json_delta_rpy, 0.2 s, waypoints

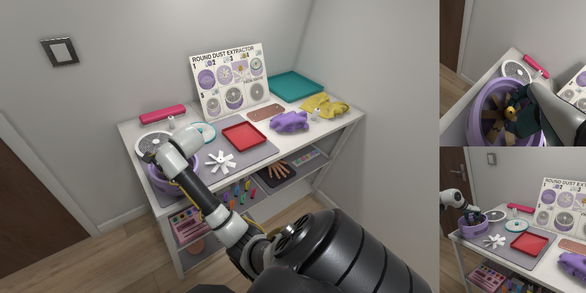R 499 -316 865, 0 1 -100, 96 -26 0, 27, tips 15 26 124, 24 68 125, 7 69 125, -10 40 63, -21 38 57. Base. Head -47 42. Camera 74 -65 1425, 47 -54 -69, -73 -68 4

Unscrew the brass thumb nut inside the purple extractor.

{"arm": {"position": {"x": 0.7, "y": 1.1, "z": -0.3}, "rotation": {"roll": -0.7, "pitch": 0.0, "yaw": -39.8}, "grip": 0.17, "thumb": {"thumb_x": 0.0, "thumb_y": 4.9, "thumb_z": 0.0}, "index": {"index_x": -1.0, "index_y": -6.4, "index_z": 0.0}, "middle": {"middle_x": 0.0, "middle_y": -5.0, "middle_z": 0.0}, "ring": {"ring_x": 0.0, "ring_y": 0.1, "ring_z": 2.4}, "little": {"little_x": 0.0, "little_y": 0.6, "little_z": 2.4}}, "base": {"forward": -0.1, "left": 0.0, "turn_left": 0.0}, "head": {"pan": 0.2, "tilt": 0.0}}
